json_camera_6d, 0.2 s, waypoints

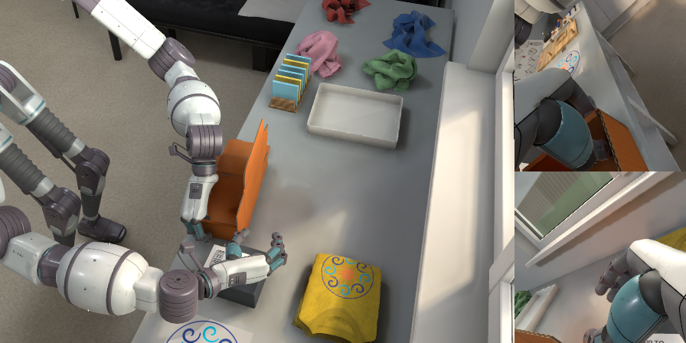R 6 158 1139, 24 -46 86, 97 20 -17, 53, tips 21 22 153, 30 95 154, 6 95 154. L -144 158 1290, 17 69 70, 23 -72 66, 4, tips 22 -45 153, 29 -69 154, 6 -69 154. Base. Camera 1830, 0 -66 -75
{"right": {"position": [0.006, 0.158, 1.139], "rotation": [0.090, -0.867, -0.490, 0.966, 0.195, -0.168], "gripper": 0.053, "thumb": [0.021, 0.022, 0.153], "index": [0.030, 0.095, 0.154], "middle": [0.006, 0.095, 0.154]}, "left": {"position": [-0.144, 0.158, 1.290], "rotation": [-0.958, -0.055, 0.282, 0.234, -0.717, 0.656], "gripper": 0.004, "thumb": [0.022, -0.045, 0.153], "index": [0.029, -0.069, 0.154], "middle": [0.006, -0.069, 0.154]}, "base": [0.000, 0.000, 0.000]}

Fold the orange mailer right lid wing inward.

{"right": {"position": [0.006, 0.142, 1.155], "rotation": [0.089, -0.868, -0.488, 0.973, 0.181, -0.145], "gripper": 0.052, "thumb": [0.021, 0.021, 0.153], "index": [0.030, 0.095, 0.154], "middle": [0.006, 0.095, 0.154]}, "left": {"position": [-0.145, 0.160, 1.293], "rotation": [-0.958, -0.059, 0.282, 0.237, -0.718, 0.655], "gripper": 0.000, "thumb": [0.022, -0.066, 0.145], "index": [0.029, -0.054, 0.148], "middle": [0.006, -0.063, 0.151]}, "base": [0.000, 0.000, 0.000]}
